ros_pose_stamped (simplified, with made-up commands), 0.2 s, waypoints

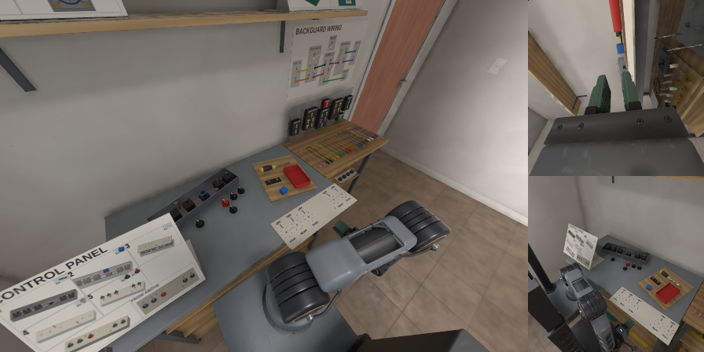R 162 -374 35, 100 2 -1, -1 -2 -100, 22. Base. Camera 8 122 750, 59 -38 -71, -54 -84 0
pose: {position: {x: 0.1622, y: -0.3740, z: 0.0347}, orientation: {x: -0.512, y: 0.494, z: -0.496, w: 0.498}}
gripper: {position: 0.0216}
base: {forward: 0.0000, left: 0.0000, turn_left: 0.000}

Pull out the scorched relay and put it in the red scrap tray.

pose: {position: {x: 0.1872, y: -0.3727, z: 0.0583}, orientation: {x: -0.564, y: 0.507, z: -0.501, w: 0.416}}
